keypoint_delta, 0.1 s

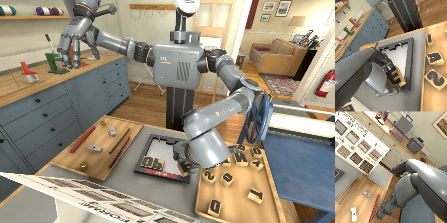R -286 145 545, 0 100 0, -29 0 -96, 96, tips 17 -13 122, 29 106 123, 6 107 125, -18 107 121. L 75 452 344, -1 100 0, 39 1 -92, 45, tips 17 -16 123, 26 -77 124, 6 -77 125, -13 -42 57. Base. Camera 538, 1 55 84, 100 -2 0

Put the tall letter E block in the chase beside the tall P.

R500500501500500499500500499 L465500523478500508524501489t501487498i499507499m500507498r500501500
